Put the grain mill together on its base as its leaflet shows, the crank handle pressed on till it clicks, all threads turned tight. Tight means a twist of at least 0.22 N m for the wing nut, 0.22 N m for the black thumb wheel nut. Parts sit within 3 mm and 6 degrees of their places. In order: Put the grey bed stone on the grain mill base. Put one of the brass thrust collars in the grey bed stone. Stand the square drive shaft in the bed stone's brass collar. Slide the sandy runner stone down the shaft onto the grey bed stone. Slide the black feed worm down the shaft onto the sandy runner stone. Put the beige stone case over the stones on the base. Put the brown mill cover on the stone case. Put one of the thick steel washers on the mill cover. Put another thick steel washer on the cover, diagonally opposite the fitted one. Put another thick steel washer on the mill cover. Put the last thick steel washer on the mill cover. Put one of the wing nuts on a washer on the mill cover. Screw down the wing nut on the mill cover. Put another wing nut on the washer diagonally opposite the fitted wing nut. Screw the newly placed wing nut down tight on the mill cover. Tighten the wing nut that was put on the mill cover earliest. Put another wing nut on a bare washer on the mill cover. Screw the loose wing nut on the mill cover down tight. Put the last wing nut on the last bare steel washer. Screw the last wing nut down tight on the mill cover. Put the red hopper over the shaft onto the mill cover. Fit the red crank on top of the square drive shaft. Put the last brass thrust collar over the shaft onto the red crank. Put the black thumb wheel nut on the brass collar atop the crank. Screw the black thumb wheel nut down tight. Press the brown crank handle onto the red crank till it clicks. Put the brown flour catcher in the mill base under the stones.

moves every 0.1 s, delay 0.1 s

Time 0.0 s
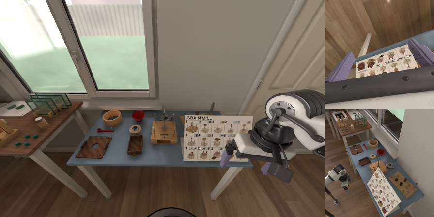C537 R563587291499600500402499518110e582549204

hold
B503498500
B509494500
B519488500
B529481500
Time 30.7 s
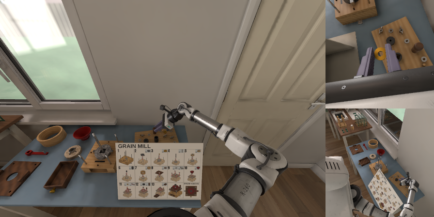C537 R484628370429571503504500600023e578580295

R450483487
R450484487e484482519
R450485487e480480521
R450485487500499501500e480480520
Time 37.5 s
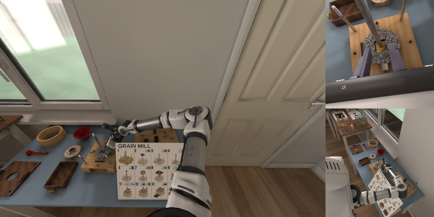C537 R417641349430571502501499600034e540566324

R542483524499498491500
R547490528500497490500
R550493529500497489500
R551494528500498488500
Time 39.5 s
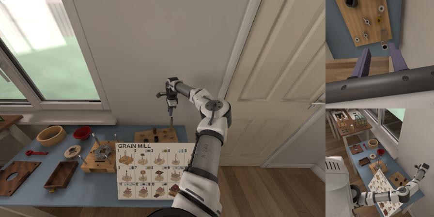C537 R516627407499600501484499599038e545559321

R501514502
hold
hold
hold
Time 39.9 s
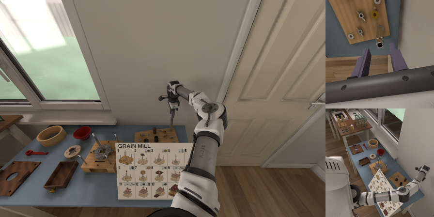C537 R518631408500600501484499599038e544561322

R500508500e498500502
R500516500
R500524500
R500529500
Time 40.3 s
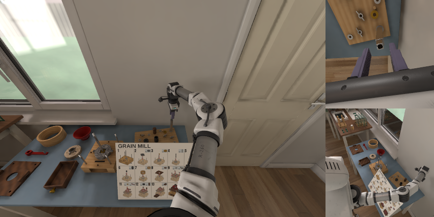C537 R518636408500600501484499599038e544563322

R500529500
R500525500
R500518500
R500512500
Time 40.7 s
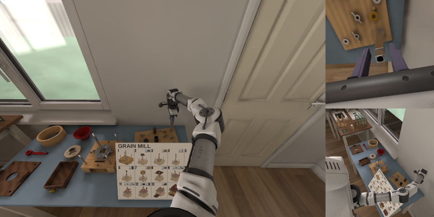C537 R518647408500600501484499599038e544569323

R500506500
hold
hold
R500500500500500500462
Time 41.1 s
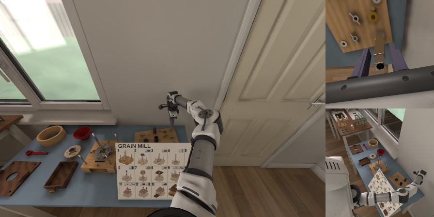C537 R518649408500600501484499599038e544569323

hold
hold
hold
hold
hold
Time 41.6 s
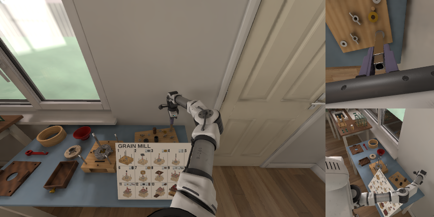C537 R518649408500600502484499599018e544570323

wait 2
R500491500
R500481500
R500472500
R500469500
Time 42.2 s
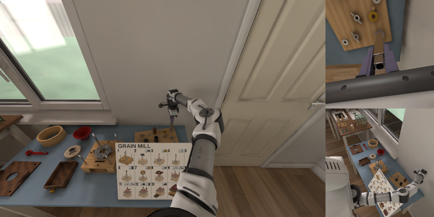C537 R518643408500600501484499599018e544566323

R500469500
R500469500
R500469500
R499467500
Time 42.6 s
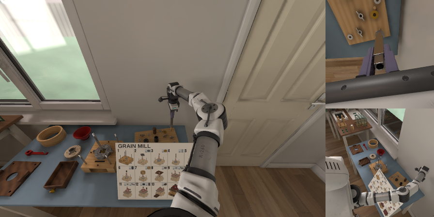C537 R518630408500600501484499599018e544560321

R495463498
R489460494
R474467486500501500500
R461477480
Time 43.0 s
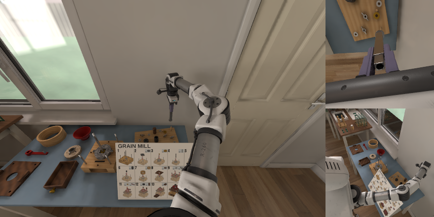C537 R512616405500600502485498599018e544552319

R454483476500502500500
R453484476500502500500e496488498
R453484475500502500500e496496501
R453484475500502500500e495501503
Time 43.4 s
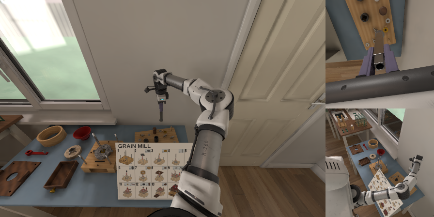C537 R493609395501600502487498599018e542546318

R453485476499502500500e490499504
R453484476499502500500e488501506
R453484476500502501500e486499506
R454484475500502501500
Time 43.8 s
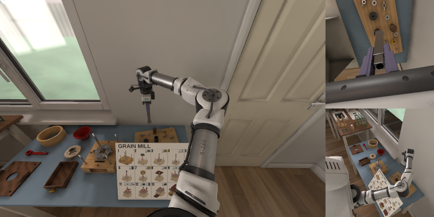C537 R473603384500600501490499600018e538546320

R454484475500502500500e481497506
R453484475500502500500e478501509
R453485476500502500500e475499508
R453485476500502500500
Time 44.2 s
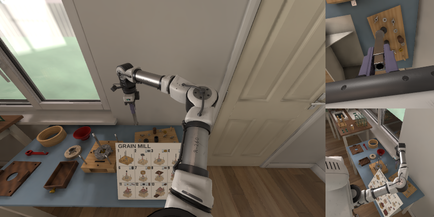C537 R453597374500600501494499600018e529545323

R453484475500502500500
R453483475500502500500
R454484476500502501500
R453485476500502501500
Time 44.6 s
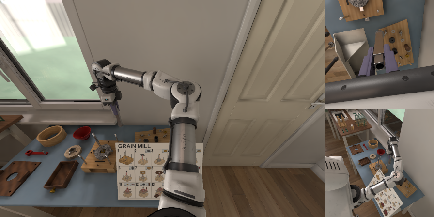C537 R433590363500600501497499600018e515542324

R453485476500502500500
R453484475500502500500e461498500
R455485476500502500500e462505501
R459490478
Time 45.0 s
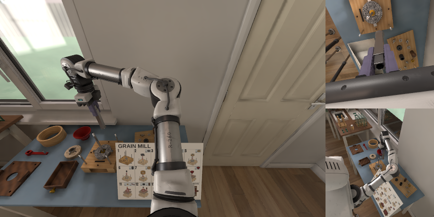C537 R414584353500600501500499600018e499541325

R472501485500501500500
R486510493
R496510498
R499504500500500501500
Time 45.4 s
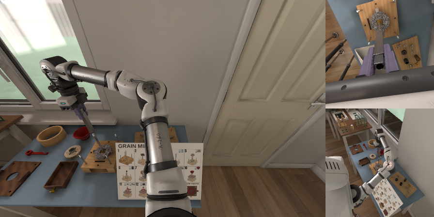C537 R406586348500600501501499600018e492542324

hold
hold
hold
R501501500
R501504500
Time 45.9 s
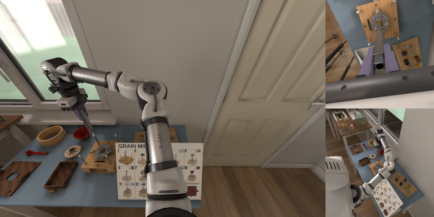C537 R406587349499600501501499600018e493543325

R501505500
R500505500
R500505500
R500505500
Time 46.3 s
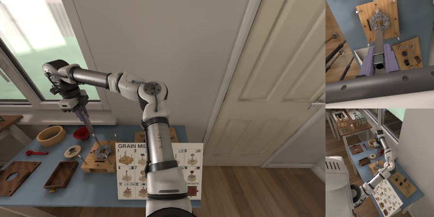C537 R406589349499600501501499600018e493544325

R500505500
R500505500
R500505500
R501505500
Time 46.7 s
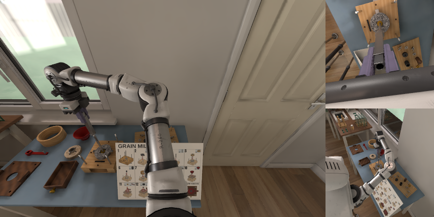C537 R406592349499600501501499600018e494545326

R501505499
R500505499
R500505500
R500505500
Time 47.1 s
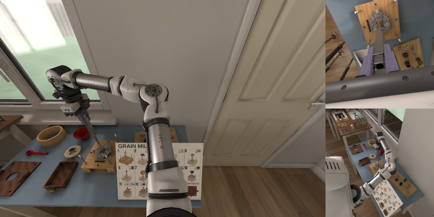C537 R406594349499600501501499600018e494546326

hold
R500500500
hold
hold
R500509500
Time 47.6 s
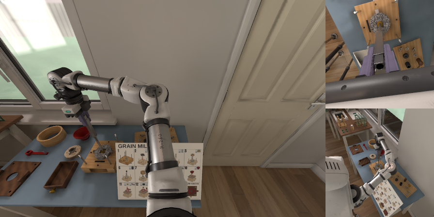C537 R406595349499600501501499600018e494546326

R500518500
R500526500
R500529500
R500531500
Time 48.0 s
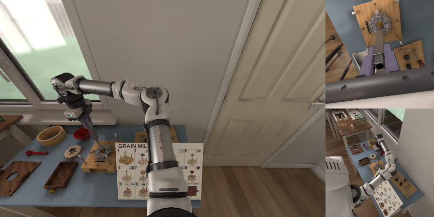C537 R406604349499600501501499600018e495551328

R500531500
R500530500
R500530500
R500531500
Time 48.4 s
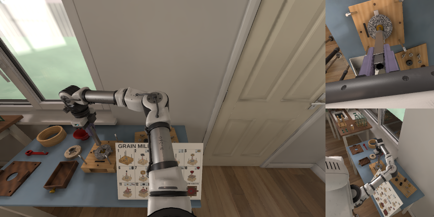C537 R406617349500600501501499600018e495557330

R500530500
R500526500
R500520500
R500514500
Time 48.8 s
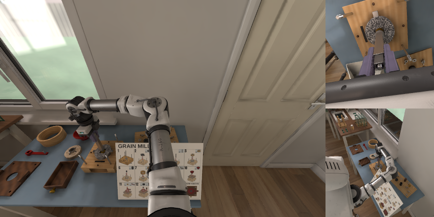C537 R406629349500600501500499600018e495562331

R500509499
R500504499
hold
hold
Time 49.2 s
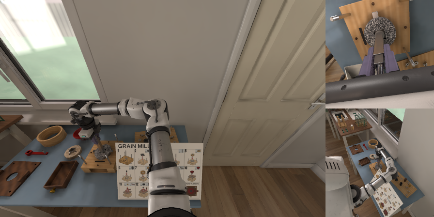C537 R406633349499600501500499600018e495564331

R500500500500500500510
R500500500500500500508
hold
hold
hold
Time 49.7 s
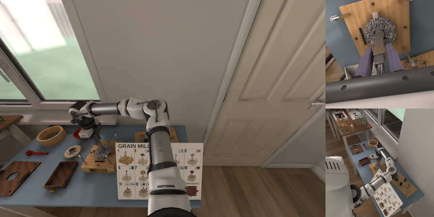C537 R406633349499600501500499600026e495564331

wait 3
R500493500
R500483500
R500470500
R500462500
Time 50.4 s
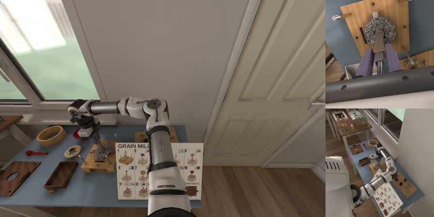C537 R406628349499600501500499600026e495560330

R500459500
R500461500
R500469500
R500480500
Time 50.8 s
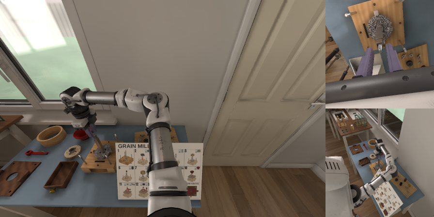C537 R406611349499600501501499600026e495553329

R499490500
hold
hold
hold
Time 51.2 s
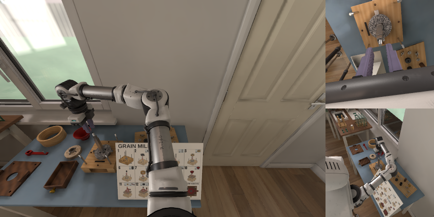C537 R406608349499600501501499600026e495552328

B500501500
B500504500
B500509500
B500514500
B499519500
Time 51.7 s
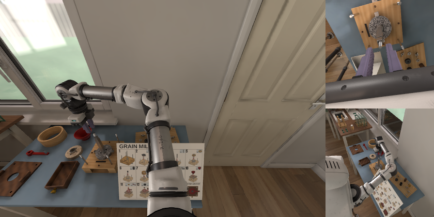C537 R406608349499600501501499600026e495552328

B499524500
R500500500 B499528500
B499531500
B499534500
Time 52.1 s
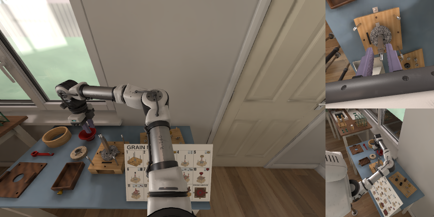C537 R406608349499600501501499600026e495552328

B499537500
B499540500
B499542500
B498543500
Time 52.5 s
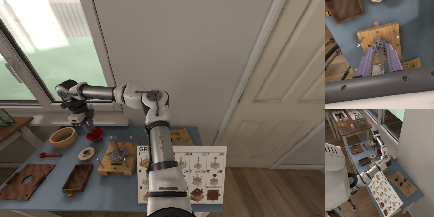C537 R406608349499600501501499600026e495552328

B498544500
B498545500
B499545501
B499544501
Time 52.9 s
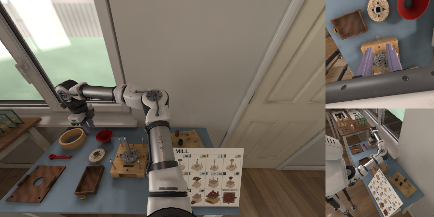C537 R406608349499600501501499600026e495552328

B499543500
B499542500
B499539500
B499536500
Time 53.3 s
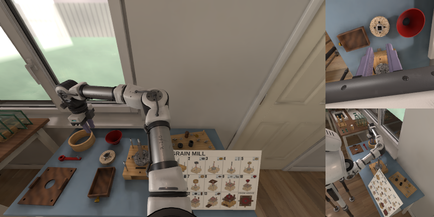C537 R406608349499600501501499600026e495552328

B499533500
B499530500
B499527500
B499522500
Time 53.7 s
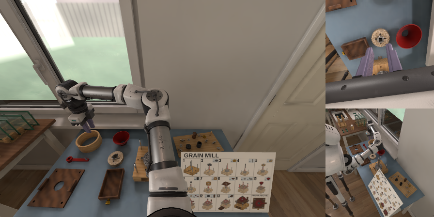C537 R406608349499600501501499600026e495552328

B499518500
B500513500
B500508500
hold
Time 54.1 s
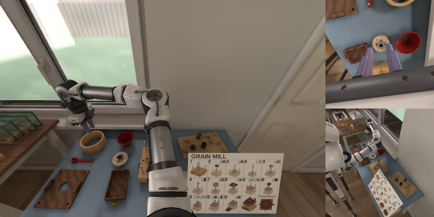C537 R406608349499600501501499600026e495552328

hold
hold
hold
hold
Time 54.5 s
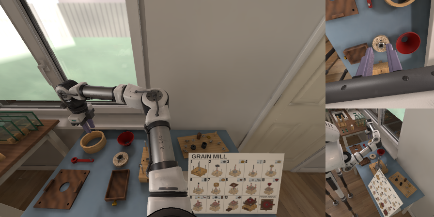C537 R406608349499600501501499600026e495552328

hold
hold
B499503500
B495510500
B490520500
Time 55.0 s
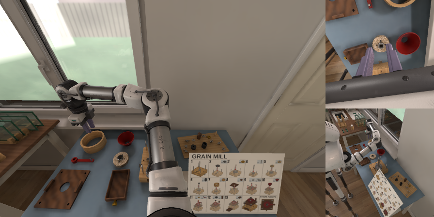C537 R406608349499600501501499600026e494552328

B487528500
B486531500
B487528500
B490521500
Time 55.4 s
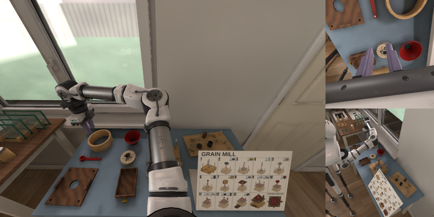C537 R406608349499600501501499600026e495552328

B495510500
hold
hold
hold
